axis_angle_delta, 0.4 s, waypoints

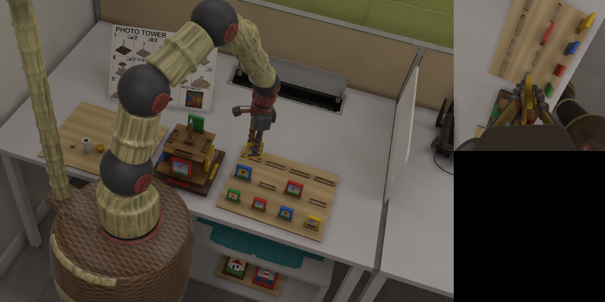R 562 -83 191, 0 -1 -100, -74 -67 1, 11. Base. Camera -556 -586 1454, 60 33 -73, 56 -82 9

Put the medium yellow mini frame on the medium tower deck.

position: -2.8 8.0 3.3; rotation: 0.01 0.02 1.00 32.8; gripper: 0.0
base: 0.0 0.0 0.0
